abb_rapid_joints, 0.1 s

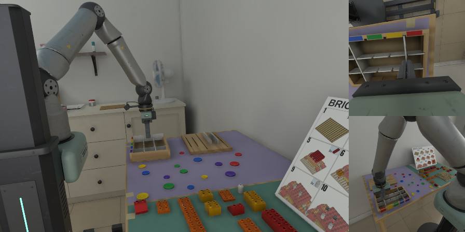R joints 30 44 -19 112 29 28 24, 372 -339 52, 0 0 -100, 100 -6 0, 2. Torso joints 539. Base. Camera -727 -252 369, 96 -19 -21, -21 -98 -6
MoveAbsJ [30.0,44.4,-19.2,111.8,28.6,28.3,24.1], vmax, fine, tool0;
g_MoveTo 1.8;
Set_torso [538.7];
Set_base [0.0,0.0,0.0];

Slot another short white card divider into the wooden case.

MoveAbsJ [30.8,45.9,-18.1,111.6,29.3,26.9,23.5], vmax, fine, tool0;
g_MoveTo 0.0;
Set_base [-0.1,0.0,0.0];
